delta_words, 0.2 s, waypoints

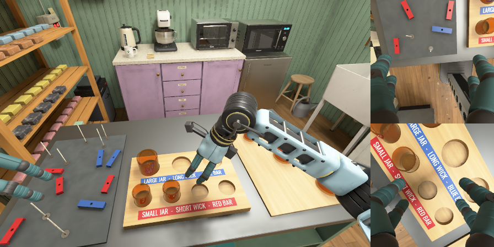R 43 407 317, -31 94 13, 40 0 92, 76, tips 18 -46 131, 19 46 131, -19 46 131, -19 -46 131. L -330 282 169, 0 98 21, 100 0 4, 112, tips 19 66 131, 19 -66 131, -19 -66 131, -19 66 131. Base. Camera 548, 0 62 78, 100 0 0

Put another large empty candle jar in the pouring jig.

R right 106 down 6 away 41 cw 3 open 1t500500500i500500500m500500500r500500500 L right 0 tipnear 1 B501500500
